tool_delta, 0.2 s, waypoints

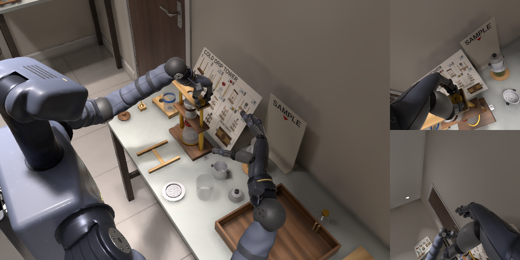R 89 681 627, -70 5 71, 63 -43 65, 96, tips 15 -12 123, 21 106 124, 4 106 125, -13 107 122, -28 104 102. L 26 947 1037, -1 100 0, -78 -1 -62, 18, tips 19 -29 125, 22 -62 125, 5 -62 124, -10 -42 57, -22 -41 51. Base. Camera 1251, 0 73 68, 100 0 0

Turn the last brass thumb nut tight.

R499501500 L501499500501500515485t496469487i498515495m500511495r499499499l501501501 B500500500
